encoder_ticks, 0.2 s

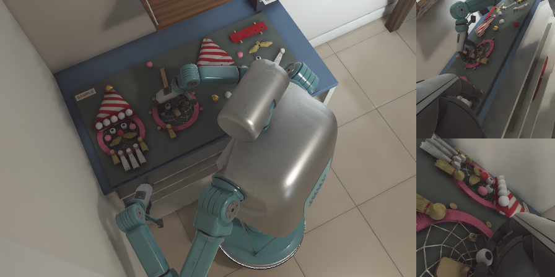R joints 42 20 -42 101 33 -74 7, 525 -64 14, 0 0 -100, 77 64 0, 8, tips 18 30 107, 18 63 108, 6 44 65. L joints -17 58 29 135 88 -77 -32, 330 310 107, 0 0 -100, -50 87 0, 96, tips 15 12 123, 21 -106 124, 4 -106 125. Torso joints 249. Base. Camera -78 497 1553, 23 -32 -92, -84 -55 -2
2528,2273,1575,3197,2421,1207,2122,8,18,30,107,18,63,108,6,44,65,1858,2711,2378,3589,3052,1174,1681,96,15,12,123,21,-106,124,4,-106,125,249,0,0,2048

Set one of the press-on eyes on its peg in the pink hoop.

2527,2272,1575,3196,2421,1208,2122,5,17,31,105,18,60,106,6,44,65,1858,2711,2377,3589,3052,1174,1681,96,15,12,123,21,-106,124,4,-106,125,249,0,0,2048
